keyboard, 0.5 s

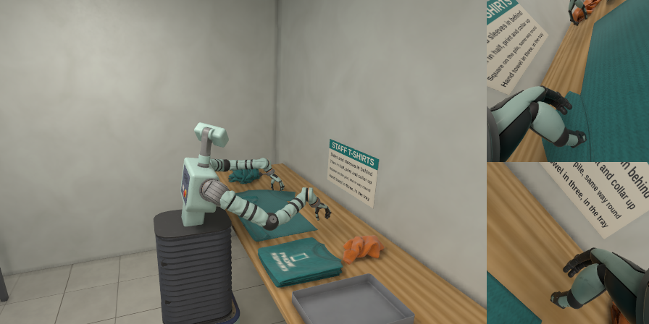R 445 897 1698, 8 100 3, 95 -8 30, 39, tips 13 14 104, 18 65 106, 3 65 105. L 223 896 2121, 1 100 0, -90 1 43, 44, tips 13 -11 105, 18 -68 106, 3 -67 105. Base. Camera 960, 0 31 95, 100 1 0

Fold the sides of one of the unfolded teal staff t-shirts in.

R> a20 f4 s6 k1 j2 z2 thumb 0 -1 0 middle 0 1 0 L> d43 f2 w28 q18 l1 x1 index 0 1 0
